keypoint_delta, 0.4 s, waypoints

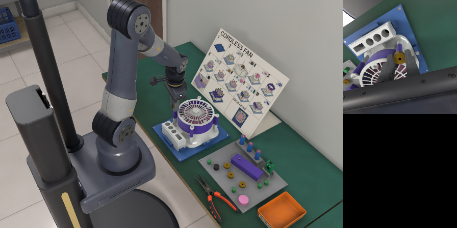R 20 1004 1022, 0 100 0, -38 0 93, 22. Base. Camera 1128, 0 72 70, 100 -1 0

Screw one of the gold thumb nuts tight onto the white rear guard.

R501500500474500521526500478 B500499500
